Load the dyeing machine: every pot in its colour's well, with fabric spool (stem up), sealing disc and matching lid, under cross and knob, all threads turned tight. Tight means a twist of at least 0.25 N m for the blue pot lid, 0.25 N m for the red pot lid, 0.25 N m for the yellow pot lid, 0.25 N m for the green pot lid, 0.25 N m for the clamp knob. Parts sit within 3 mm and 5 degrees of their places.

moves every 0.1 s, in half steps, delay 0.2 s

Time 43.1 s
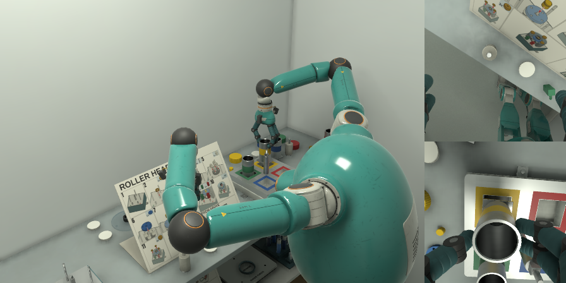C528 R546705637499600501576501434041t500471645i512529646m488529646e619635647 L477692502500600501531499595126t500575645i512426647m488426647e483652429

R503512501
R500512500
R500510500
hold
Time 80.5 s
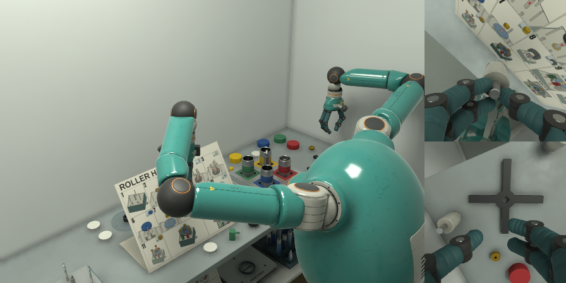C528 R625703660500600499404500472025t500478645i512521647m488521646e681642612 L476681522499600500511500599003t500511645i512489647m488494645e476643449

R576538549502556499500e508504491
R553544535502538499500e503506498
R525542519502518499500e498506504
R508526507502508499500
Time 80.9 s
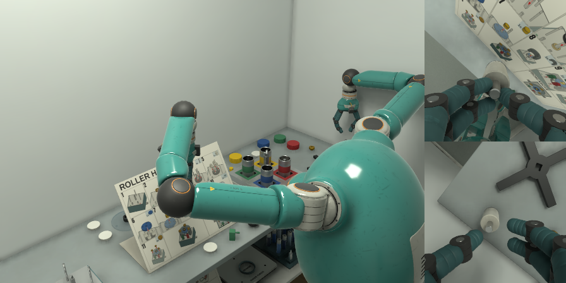C528 R641711671499600499401499512025t500478645i512521647m488521646e683643610 L476681522499600500511500599003t500511645i512489647m488494645e476643450

R503510500
hold
hold
R497510510
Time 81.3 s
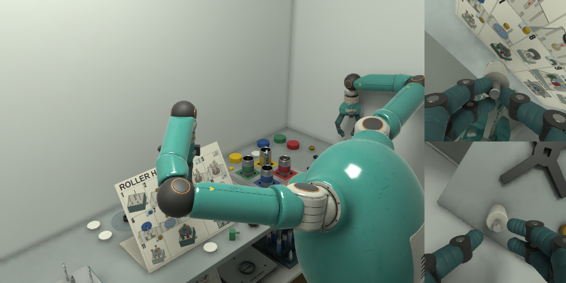C528 R642715672500600500401500515025t500478645i512521647m488521646e683643611 L476680522499600500511500599003t500511645i512489647m488494645e476643449

R497524515
R498534517
R498538514t500504500i500495500m500496500
R501534507
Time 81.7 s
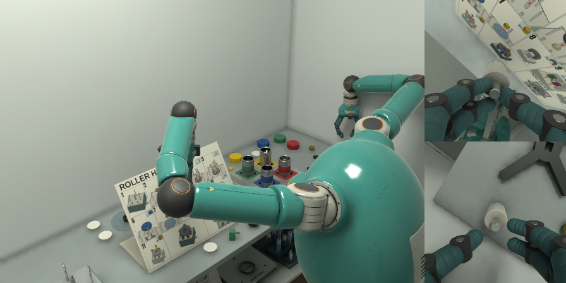C528 R642719674500600500401500515025t500478645i512521647m488521646e681643613 L476681522499600500511500599003t500511645i512489647m488494645e476643449

R500526500t500504500i500495500m500496500
R502514499t500504500i500494500m500495500
Rt500504500i500495500
R500500500t500504500i500494500m500495500
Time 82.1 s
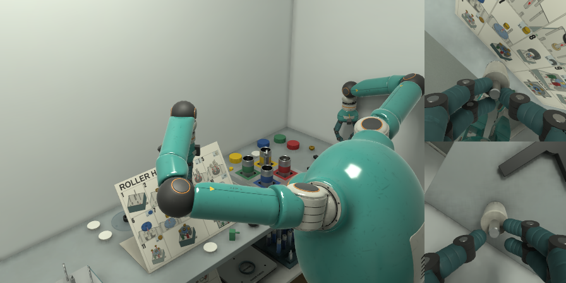C528 R642725675500600500401500515016t500483645i512515647m488516646e679643615 L476680522499600500511500599003t500511645i512489647m488494645e476643450

Rt500504500m500495500
Rt500501500i500499500m500499500
Rt500503499i500497499m500498499
Rt500504498i500495498m500498499
hold
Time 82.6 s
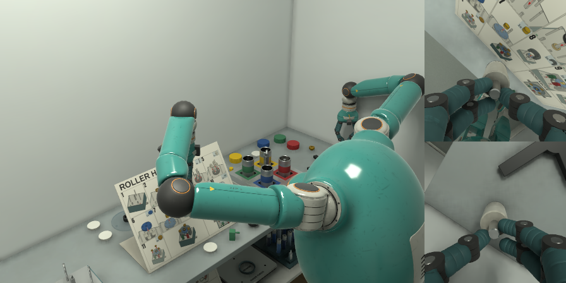C528 R642725675500600500401500515008t500486645i512511647m488511646e679643615 L476680522499600500511500599003t500511645i512489647m488494645e476643449

Rt500505498i500495498m500497499
Rt500504499i500495498
R500496500
R500478500
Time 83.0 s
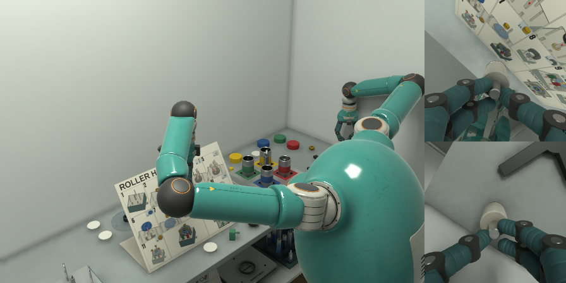C528 R642725675500600500401500515005t500488645i512511647m488509645e679643615 L476680522499600500511500599003t500511645i512489647m488494645e476643450

R494456499500496500500i500494498
R473444491500484500500
R447444481500470500500
R422456472499456498500
